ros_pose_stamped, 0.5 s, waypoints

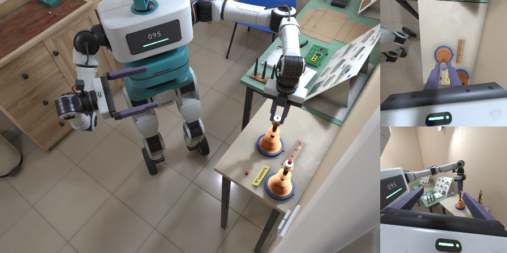R 368 -91 396, 3 100 -7, 97 -5 -24, 128. L 536 319 201, 0 0 -100, 73 68 0, 25. Base. Camera 1034 -142 1074, -56 14 -82, 36 93 -8
right_pose: {position: {x: 0.3676, y: -0.0909, z: 0.3956}, orientation: {x: -0.583, y: -0.442, z: -0.428, w: 0.531}}
right_gripper: {position: 0.1280}
left_pose: {position: {x: 0.5357, y: 0.3192, z: 0.2014}, orientation: {x: -0.401, y: -0.916, z: -0.002, w: 0.001}}
left_gripper: {position: 0.0254}
base: {forward: 0.0000, left: 0.0000, turn_left: 0.000}

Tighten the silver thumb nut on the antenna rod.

right_pose: {position: {x: 0.3676, y: -0.0909, z: 0.3956}, orientation: {x: -0.583, y: -0.441, z: -0.429, w: 0.531}}
left_pose: {position: {x: 0.5357, y: 0.3192, z: 0.2014}, orientation: {x: -0.615, y: -0.789, z: -0.002, w: 0.000}}
left_gripper: {position: 0.0002}
